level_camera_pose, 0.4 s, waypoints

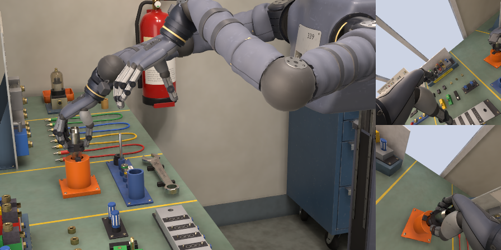R -310 563 1567, 0 100 0, -99 0 -10, 39, tips 15 22 124, 21 75 126, 4 76 125, -12 71 122, -28 73 110. L -95 364 1286, 0 100 0, 97 0 25, 96, tips 15 12 123, 21 -106 124, 4 -106 125, -13 -107 122, -28 -104 102. Base. Camera 697, -1 31 95, 100 2 0
R423641642500600500401500490039t500500500i500500500m500500500r500500500l500500500 L476591572500600500597500525096t500500500i500500500m500500500r500500500l500500500 B500500500

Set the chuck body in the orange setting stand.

R423646642500600500400500491024t501517496i499488498m501493498
